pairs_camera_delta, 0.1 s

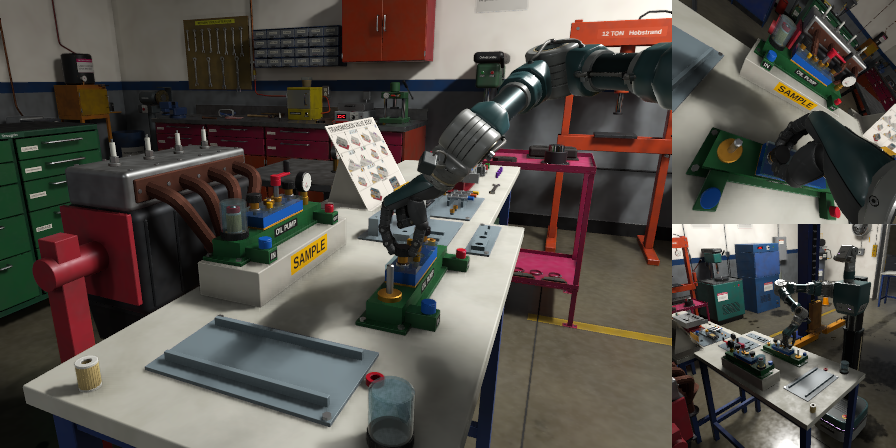R 118 42 861, 1 96 27, -79 -16 59, 21, tips 15 27 124, 24 63 126, 6 64 125, -10 41 58, -21 41 53. Base. Camera 392, -1 -96 -28

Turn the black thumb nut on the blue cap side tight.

position x=+0 y=+0 z=+1 rotation rx=+0.6 ry=+27.2 rz=+7.7 grip=-15 thumb thumb_x=+2 thumb_y=+15 thumb_z=-4 index index_x=-2 index_y=-9 index_z=-3 middle middle_x=+0 middle_y=-7 middle_z=-3 ring ring_x=-1 ring_y=+1 ring_z=-1 little little_x=+0 little_y=+0 little_z=-1 | base forward=+0 left=+0 turn_left=+0.0
